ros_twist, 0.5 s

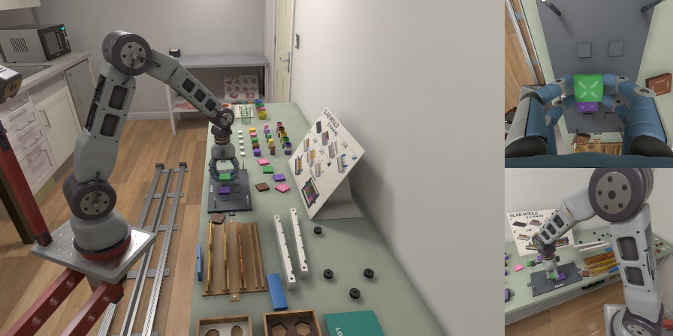R 721 -247 55, -1 -1 -100, 43 -90 1, 40, tips 18 -28 146, 18 28 146, -18 28 146, -18 -28 146. Base. Camera -228 -739 708, 80 32 -50, 36 -93 -1

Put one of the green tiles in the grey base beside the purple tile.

twist: {linear: {x: 0.001, y: 0.007, z: -0.018}, angular: {x: 0.00, y: -0.01, z: 0.02}}
gripper: {position: 0.025}
thumb: {thumb_x: 0.000, thumb_y: 0.000, thumb_z: 0.000}
index: {index_x: 0.000, index_y: 0.000, index_z: 0.000}
middle: {middle_x: 0.000, middle_y: 0.000, middle_z: 0.000}
ring: {ring_x: 0.000, ring_y: 0.000, ring_z: 0.000}
cmd_vel: {linear: {x: 0.000, y: 0.000}, angular: {z: 0.000}}
